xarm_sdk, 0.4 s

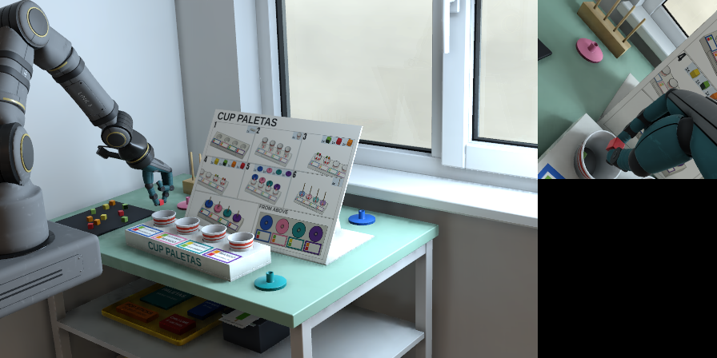R 516 131 97, -1 0 -100, 100 -4 -1, 2, tips 13 29 105, 13 51 105, 6 37 59. Base. Camera -589 -1165 640, 72 63 -29, 64 -76 -6
arm.set_servo_cartesian([516.4, 131.4, 97.1, -179.6, 0.1, 87.8])
arm.set_gripper_position(18)
arm.move_thumb(12.9, 29.4, 104.8)
arm.move_index(13.0, 50.7, 105.2)
arm.move_middle(5.6, 36.7, 58.6)
base.move(0.0, 0.0, 0.0)

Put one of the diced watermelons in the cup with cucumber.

arm.set_servo_cartesian([519.7, 116.8, 95.1, -179.7, 0.0, 87.4])
arm.set_gripper_position(0)
arm.move_thumb(12.6, 32.7, 104.0)
arm.move_index(13.9, 47.3, 104.5)
arm.move_middle(5.5, 36.6, 58.4)
base.move(0.0, 0.1, 0.0)
